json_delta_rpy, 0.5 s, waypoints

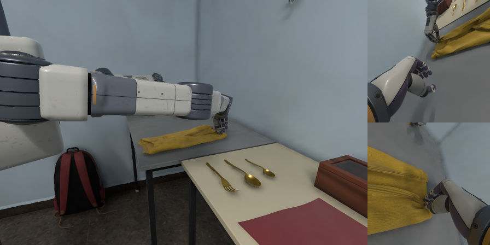R 796 -108 805, 22 -1 -97, 68 72 14, 0, tips 15 39 125, 22 51 126, 4 49 126, -13 47 121, -28 49 109. L 778 182 868, 19 -16 -97, -31 93 -21, 29, tips 15 -25 124, 21 -69 126, 4 -69 125, -13 -69 121, -27 -71 109. Camera 42 -628 1142, 66 68 -31, 72 -70 0

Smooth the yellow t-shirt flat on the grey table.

{"right": {"position": {"x": -2.5, "y": -4.9, "z": 16.1}, "rotation": {"roll": -0.4, "pitch": 0.6, "yaw": 0.0}, "thumb": {"thumb_x": 3.7, "thumb_y": 31.6, "thumb_z": -14.9}, "index": {"index_x": -2.9, "index_y": -19.6, "index_z": -9.3}, "middle": {"middle_x": 1.1, "middle_y": -8.9, "middle_z": -4.6}, "ring": {"ring_x": 0.0, "ring_y": -0.1, "ring_z": 0.0}, "little": {"little_x": 0.1, "little_y": 0.0, "little_z": 0.0}}, "left": {"position": {"x": 0.0, "y": -0.2, "z": 0.0}, "thumb": {"thumb_x": -0.1, "thumb_y": -0.1, "thumb_z": 0.0}, "index": {"index_x": -0.2, "index_y": -0.2, "index_z": 0.0}, "middle": {"middle_x": 0.0, "middle_y": -0.8, "middle_z": -0.2}, "little": {"little_x": -0.1, "little_y": 0.0, "little_z": 0.0}}}
